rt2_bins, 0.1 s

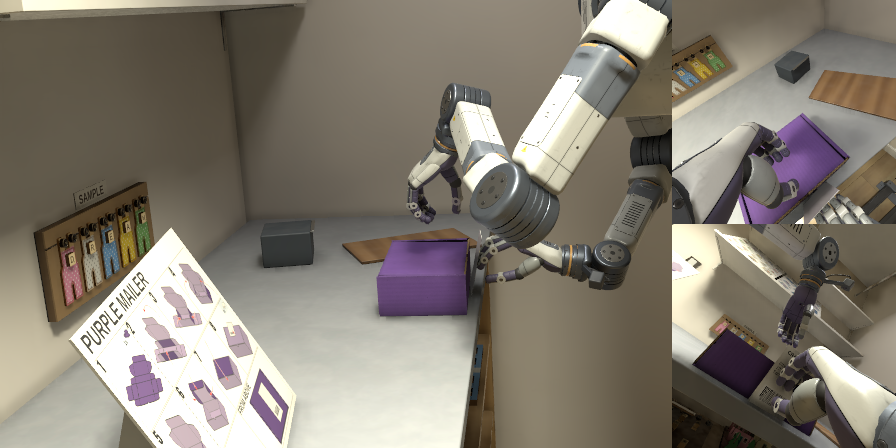R 312 -43 841, 88 1 -47, 47 1 88, 16, tips 15 32 125, 21 62 125, 4 62 125, -12 63 121, -28 65 109. L 390 -42 962, -22 -23 -95, -96 20 18, 34, tips 15 -23 124, 21 -71 125, 4 -71 125, -12 -72 121, -27 -74 109. Base. Camera 248 1558 1335, 21 -95 -23, -98 -19 -8

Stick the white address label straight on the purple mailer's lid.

0 128 128 128 128 128 128 213 128 128 128 128 128 128 128 128 128 128 128 128 128 128 128 124 128 128 127 131 140 166 128 128 128 128 128 128 128 128 128 128 128 128 128 128 128 128 128 128
